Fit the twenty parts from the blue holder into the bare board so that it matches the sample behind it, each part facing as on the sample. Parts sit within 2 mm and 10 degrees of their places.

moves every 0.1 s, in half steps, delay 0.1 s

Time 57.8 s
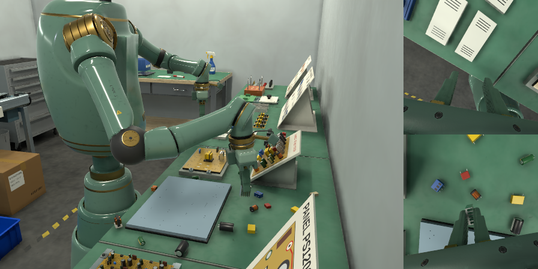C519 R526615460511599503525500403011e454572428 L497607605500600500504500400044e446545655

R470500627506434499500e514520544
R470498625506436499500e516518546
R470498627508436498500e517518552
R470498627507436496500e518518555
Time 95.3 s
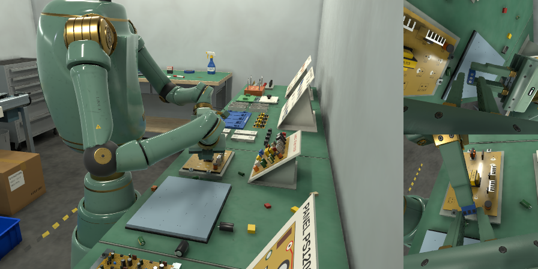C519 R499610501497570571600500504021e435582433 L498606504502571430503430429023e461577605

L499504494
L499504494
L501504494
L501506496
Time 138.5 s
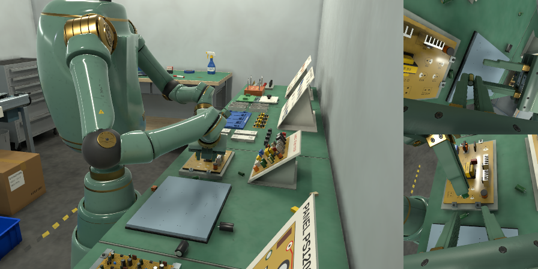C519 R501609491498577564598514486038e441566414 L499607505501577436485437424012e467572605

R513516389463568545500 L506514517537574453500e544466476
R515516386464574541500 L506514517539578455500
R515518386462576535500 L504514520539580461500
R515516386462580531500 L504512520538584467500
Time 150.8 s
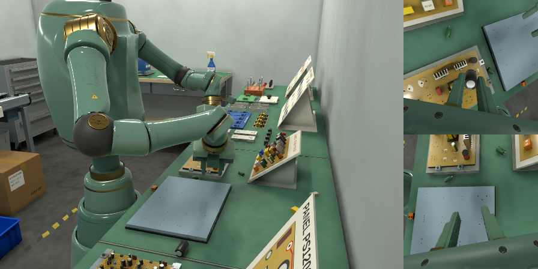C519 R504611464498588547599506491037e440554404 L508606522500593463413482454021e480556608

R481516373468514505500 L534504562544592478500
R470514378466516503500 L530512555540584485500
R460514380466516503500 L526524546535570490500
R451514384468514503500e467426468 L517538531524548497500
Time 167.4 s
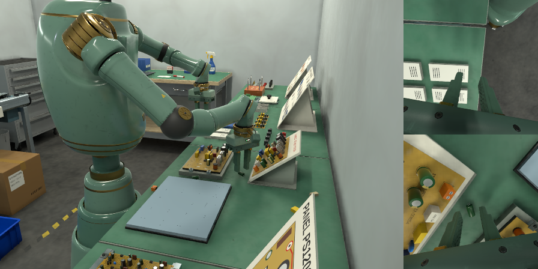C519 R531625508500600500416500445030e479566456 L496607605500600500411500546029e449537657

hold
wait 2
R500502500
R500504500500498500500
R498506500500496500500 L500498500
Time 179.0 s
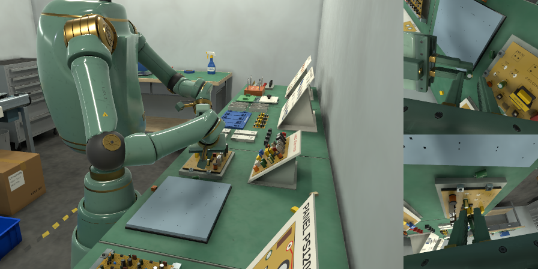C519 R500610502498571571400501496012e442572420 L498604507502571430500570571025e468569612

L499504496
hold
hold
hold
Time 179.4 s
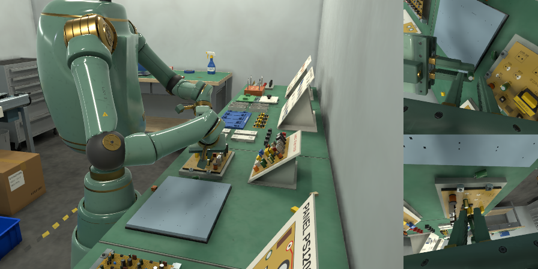C519 R500610502498571571400501496012e442572420 L498604506502571429500571571025e468570611

L500500500500498500500
L502502498500496502500
L503504495499496504500
L503506493499496504500
L501506494500496502500
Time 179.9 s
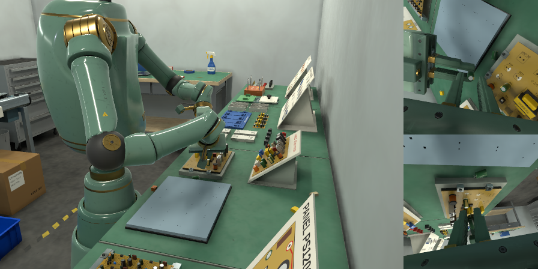C519 R500610502498571571400501496012e442572420 L498605505502571429497571570025e468570610

L501506494
L499506496
L499506494
L501504494
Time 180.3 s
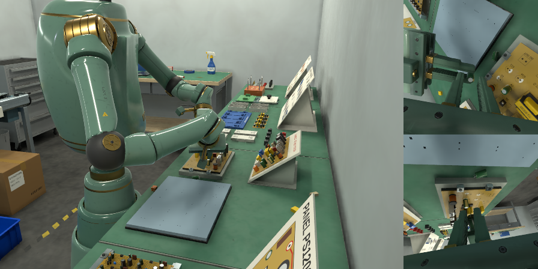C519 R500610502498571571400501496012e442572420 L498607504503571430496571571025e467571609

L501504494
hold
L500502498
R498498500
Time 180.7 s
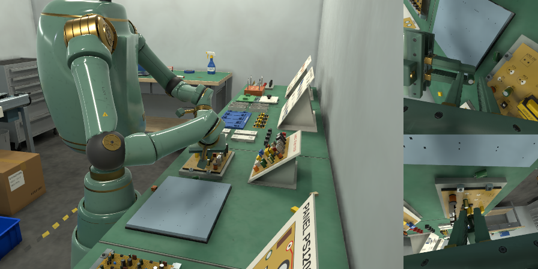C519 R500610502498571571400501496012e442572420 L499607503503571430496571571025e467571608

L498500500
hold
L498500500500500500483
L500500500
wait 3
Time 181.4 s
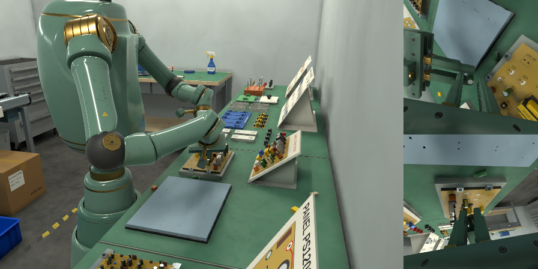C519 R500610502498571571400501496012e442572420 L498608503503571430496571571025e467571608

hold
hold
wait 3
R500500500500500500515
R500500500500500500510
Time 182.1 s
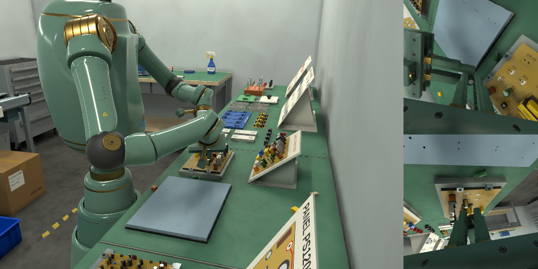C519 R500610502498571571400501496020e442572420 L498608503503571429496571571012e467571608

hold
hold
R500498498 L498498502
R499494494 L499496504
R500490480497496495500 L498496509506502499500
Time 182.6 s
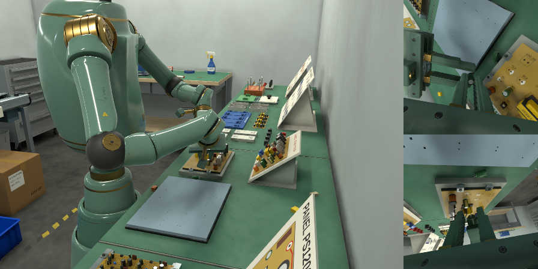C519 R500610502498571571400501496022e442571420 L498607504503571430496571571012e467571608

R501488459489486486500 L497500515519508494500
R505490436477472476500 L493508524536518486500
R507494410464456467500 L490518531553528482500
R508498394457444462500e510454463 L490524537566538484500
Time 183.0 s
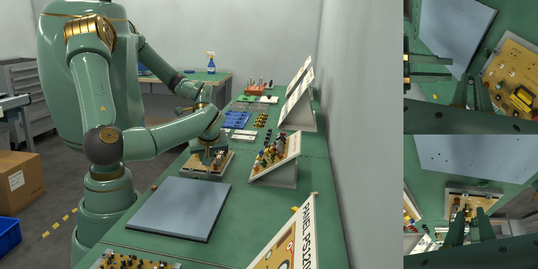C519 R501608489498581558404515476022e443564413 L497609508502585447511552585012e474565606

R510498383453436463500e507456466 L488524541573542486500
R509498379452430467500 L488522539569542489500
R511496379449426472500 L491518535558536496500
R510496385453430479500 L493516524543526499500
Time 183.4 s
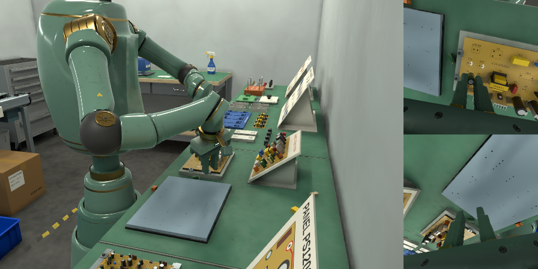C519 R503608464499596527433519429022e445555406 L495614516500600491539508592012e484554593

R509496398456436487500 L497522513525514501500
R505494419466450493500 L497526507510506500500
R504496450477468499500 L498522502
R501498477488484501500 L500512500
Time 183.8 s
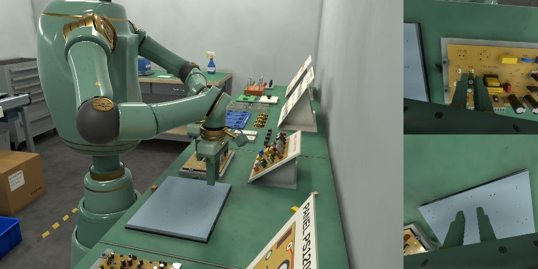C519 R504607447500600503464503407022e445549403 L495619518500600502545498589012e485554588

L500506500
hold
hold
hold
hold
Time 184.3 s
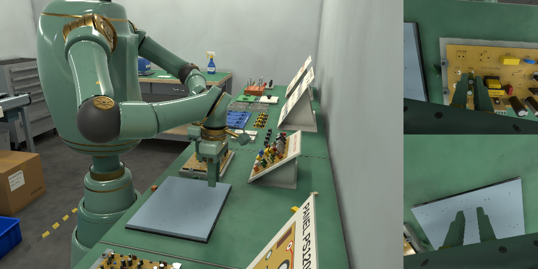C519 R504607447500600500466500406022e446549403 L495619518500600502545498589012e484555588

L498500500
L498502500498498500500
L498504500
L500504500
L500504500
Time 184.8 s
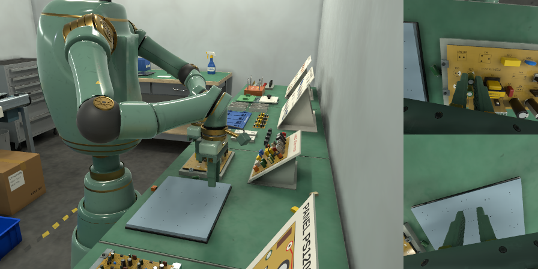C519 R504607447500600500466500406022e446549403 L495620518500600501545499590012e484555588

L498506500
L498506500
L500506500
hold
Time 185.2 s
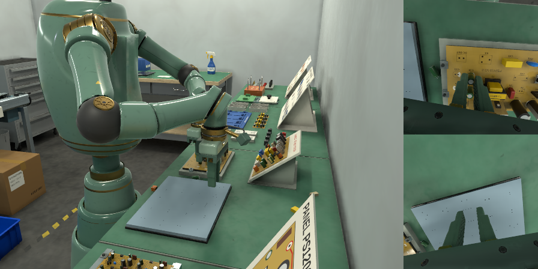C519 R504607447500600500466500406022e446549403 L494622518500600501545499589012e484556588

hold
hold
R497500507500494500519 L498500500500500500514
R496504517500484500500e500516508 L498498500500500500508
R489510543500462500500 L500492500
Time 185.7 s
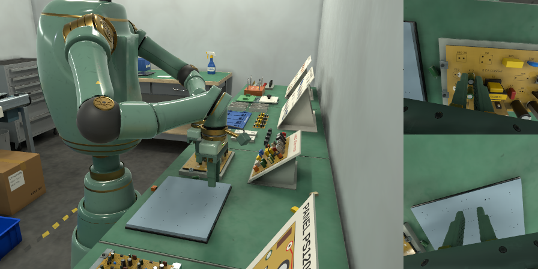C519 R504607447500600500469500405041e446550404 L494622518500600501545499589025e483556588

R482518569500440500500 L500480502
R477522591500420498500 L500466502
R472526606500408500500 L499456506
R471526611500402500500e528558562 L499464523500496500500
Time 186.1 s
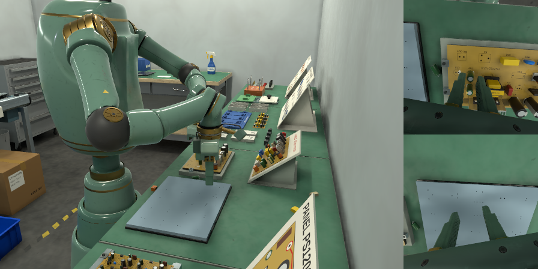C519 R500611463501600500516500401041e450559412 L495617518500600501545499589020e486553589

R471526611500402500500e525558568 L501478545500492500500
R471526613500402500500e526554572 L501488580500488500500
R472526608500406500500e526546574 L503490610500484500500
R477524593500420500500e520536565 L503492626500480502500
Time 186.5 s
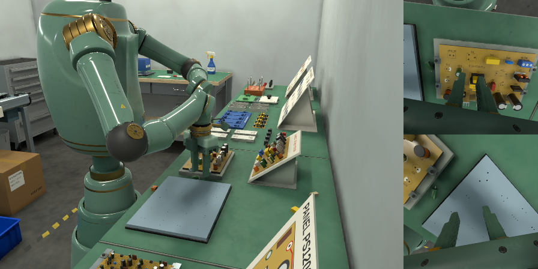C519 R494617486500600500577500436041e456571427 L495612530500600501539499592020e485550605

R481520572500438500500e511528553 L502490633500480502500
R486522542502462500500 L502490633500480502500
R494528518502482500500 L502492635500478500500
R497524505 L502492635500478502500e432480611
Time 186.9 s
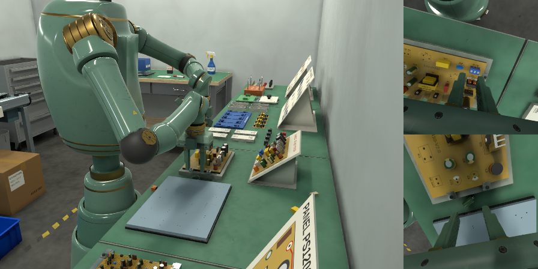C519 R491622499500600500595500470041e456575435 L496610558500600500525500597020e476546630

R498516500 L500492635500480502500
R500508500 L502492635500480502500
L502492633502480500500
L501490620502480500500
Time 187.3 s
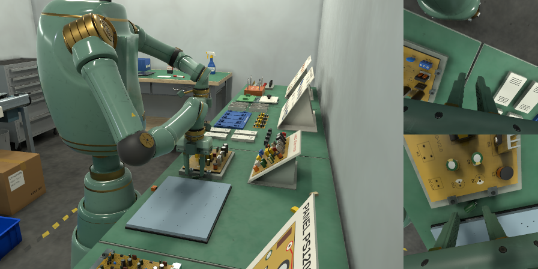C519 R491625499500600501596500471041e455576435 L496608585499600500510501600020e460540650

L501492602500484502500
L502496567500490502500
L501498535500494500500
L501498512
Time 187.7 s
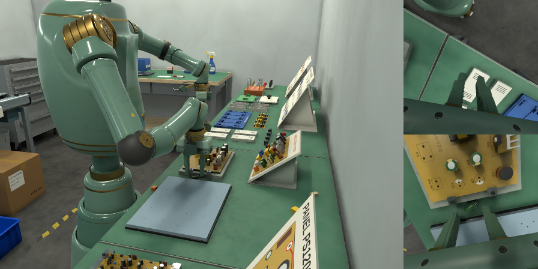C519 R491625499501600501596500471041e455576435 L496607604499600499500501600020e451535657

hold
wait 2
R498502498
R498506498
R500510500
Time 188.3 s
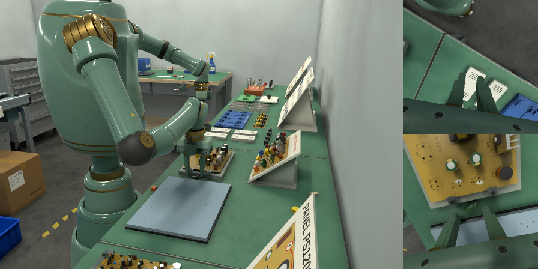C519 R491625499501600501596500471041e455576435 L496607604499600499499501600020e450535657

R500510500
R500510500
R498508500
R498508500
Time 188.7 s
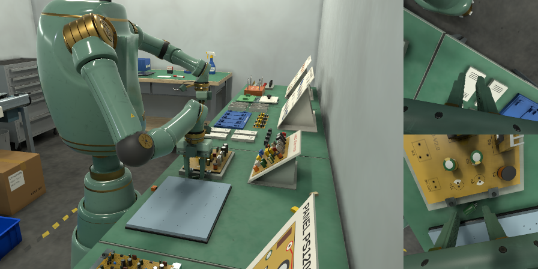C519 R491628499501600500596500471041e454577435 L496607604499600499499501600020e451535657

R498510500
R500510500
R500508500
hold
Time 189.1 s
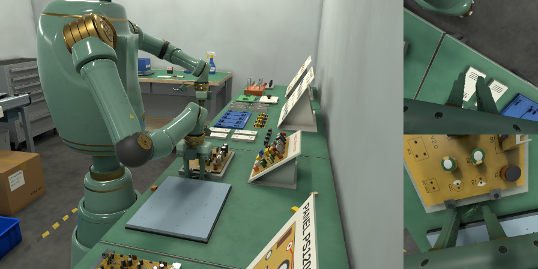C519 R491630499500600501596500471041e454577436 L496607604499600499499501600020e451535657

hold
hold
R500498500500500500479
hold
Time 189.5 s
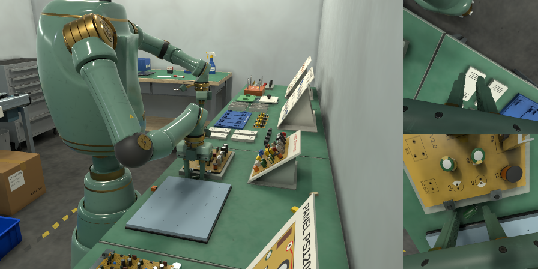C519 R491630499500600501596500471026e454577436 L496607604499600499499501600020e451535657

hold
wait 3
R500492498
R501480496
R504466483
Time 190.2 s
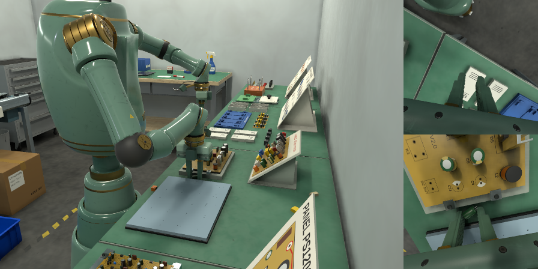C519 R491629499501600501596500471023e454577435 L496607604499600499499501600020e451535657

R511458467
R519466445
R524480429
R522494430
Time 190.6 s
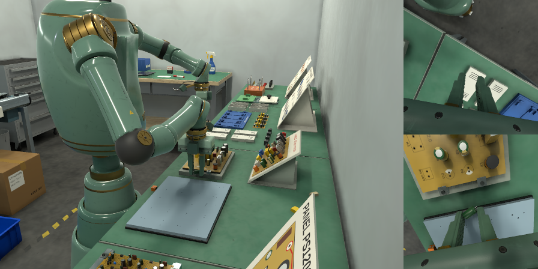C519 R494622491501600501596500471023e455571426 L496607604499600499499501600020e451535657

R518500443
R513510465
R507516484e487506499
R501516496
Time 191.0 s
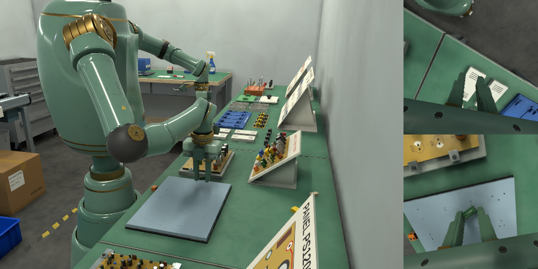C519 R497623480500600501596500471023e452569422 L496607604499600499499501600020e450535657

R498512498
R500506500
hold
hold
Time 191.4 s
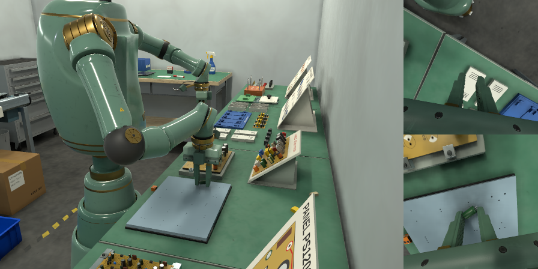C519 R497625480500600501596500471023e451570423 L496607604499600499499501600020e451535657

hold
R498500500
R498504500
hold
R500504500
R500504500
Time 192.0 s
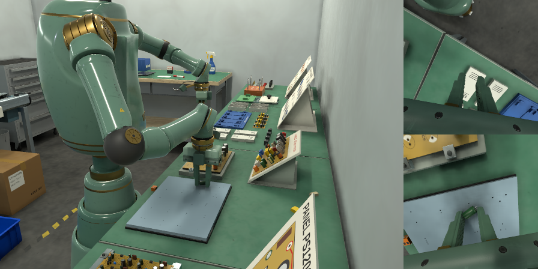C519 R497626480500600501596500471023e451570423 L496607604499600499499501600020e451535657

R500504498
R500504498
hold
R498502500
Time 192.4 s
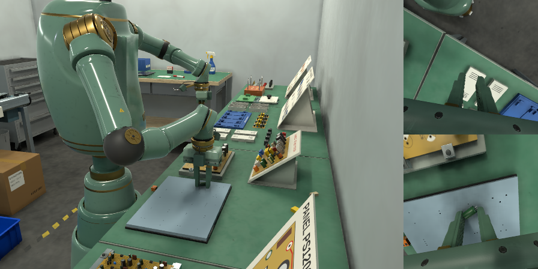C519 R497627480500600501596500471023e451570423 L496607604499600499499501600020e451535657

R498502500
R500500500
hold
hold
hold
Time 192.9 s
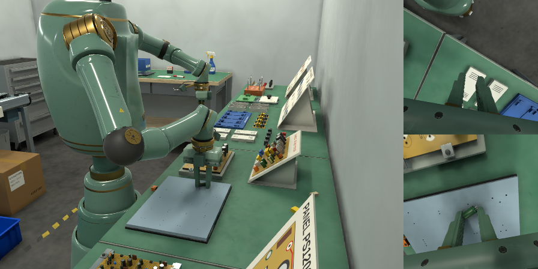C519 R497627480500600501596500471023e451570423 L496607604499600499499501600020e451535657

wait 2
R498500500500500500514
R498500500500500500508
hold
R500494500
R500484500500502500500
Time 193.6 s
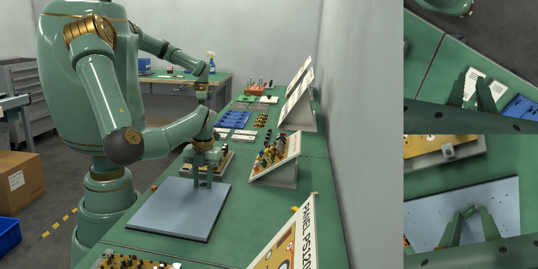C519 R497627480500600501596500471031e451570423 L496607604499600499499501600020e451535657

R502474502500512500500
R502466502500528500500
R505470503500552500500
R507484505500576500500
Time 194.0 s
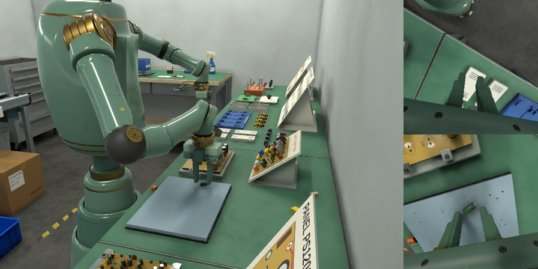C519 R498621480501600501591500458031e453568422 L496607604499600499499501600020e451535657

R509494506500592500500e507508513
R511496506500600500500e505510515
R509498506500590500500e505506513
R507498505500574500500e504504509
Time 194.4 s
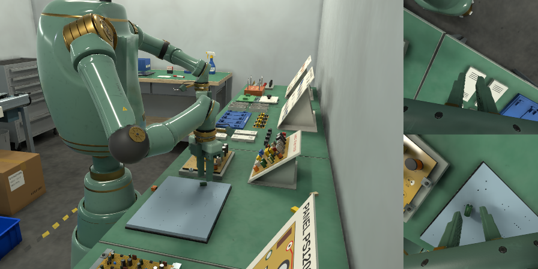C519 R500620482500600500546500411031e454570424 L496607604499600499499501600020e451535657

R505502503500548500500
R502508502500526500500
R500508500
R500506500
